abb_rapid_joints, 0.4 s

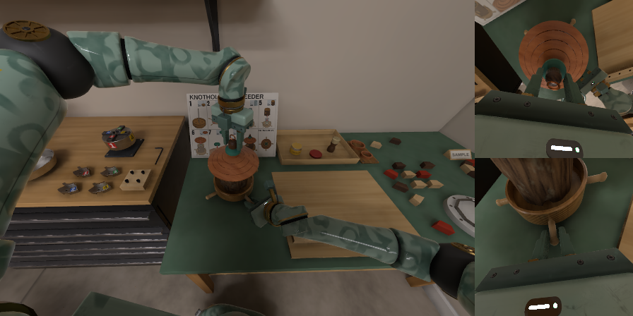R joints 57 30 -89 110 28 -55 -114, 458 23 30, 53 55 -64, 73 -69 1, 20. L joints 118 20 -113 83 -96 93 5, 533 102 238, 1 -1 -100, -39 -92 0, 40. Torso joints 335. Base. Camera 148 15 555, 71 13 -70, 18 -98 0
T_ROB_R: MoveAbsJ [56.8,29.6,-88.7,109.6,27.6,-54.6,-113.8], vmax, fine, tool0;
T_ROB_R: g_MoveTo 20.4;
T_ROB_L: MoveAbsJ [118.3,20.2,-112.8,82.6,-96.0,93.1,5.1], vmax, fine, tool0;
T_ROB_L: g_MoveTo 40.2;
Set_torso [334.7];
Set_base [0.0,0.0,0.0];

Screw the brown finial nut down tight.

T_ROB_R: MoveAbsJ [57.0,29.7,-88.6,110.1,27.9,-55.0,-113.7], vmax, fine, tool0;
T_ROB_L: MoveAbsJ [118.7,20.1,-112.9,82.2,-95.6,93.7,58.3], vmax, fine, tool0;
Set_torso [332.5];
